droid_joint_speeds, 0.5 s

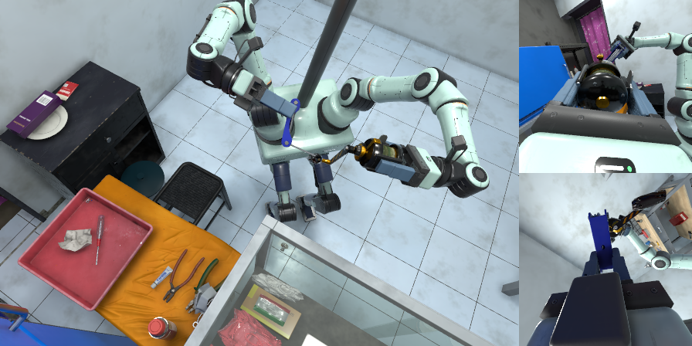R joints 10 -40 -7 100 59 73 47, 207 -217 587, 69 71 -11, -46 31 -83, 26. L joints -11 23 10 65 75 94 64, 330 -46 540, -38 -90 21, -87 27 -42, 76. Torso joints 152. Camera 632 -415 1158, -45 15 -88, 24 97 4

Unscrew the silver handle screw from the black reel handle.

[-0.02, 0.14, -0.12, -0.17, -0.10, 0.38, 0.37, 1.00, -0.03, 0.11, 0.02, -0.23, -0.08, 0.15, 0.03, 0.61, 0.000]
